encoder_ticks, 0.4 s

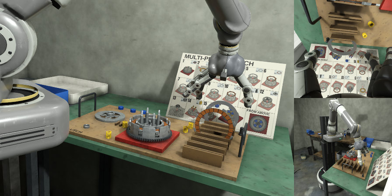R joints 23 37 18 91 -8 42 -139, 737 -63 144, 32 16 -93, -44 90 0, 143, tips 0 -85 176, 30 124 157, 0 82 178, -30 124 157. Torso joints 782. Camera -69 -545 360, 66 71 -25, 74 -66 7
2314,2469,2255,3088,1956,2520,466,143,0,-85,176,30,124,157,0,82,178,-30,124,157,782

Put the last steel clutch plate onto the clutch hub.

2339,2513,2273,3050,1987,2541,459,143,0,-85,176,30,124,158,0,82,178,-30,124,157,782
